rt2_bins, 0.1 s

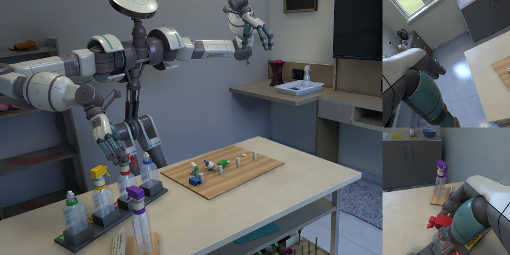R 616 -497 204, 29 32 -90, 72 -70 -2, 17, tips 21 39 153, 33 76 154, 9 78 155. L 544 365 468, 0 0 -100, -100 0 0, 119, tips 21 14 152, 30 -130 154, 6 -130 154. Base. Camera 1637 -1059 656, -72 63 -31, 68 73 -9

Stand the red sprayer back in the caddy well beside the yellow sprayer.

0 128 128 126 128 128 128 250 128 128 128 128 128 128 128 128 128 128 128 128 128 128 128 0 128 128 128 128 128 128 128 128 128 128 128 128
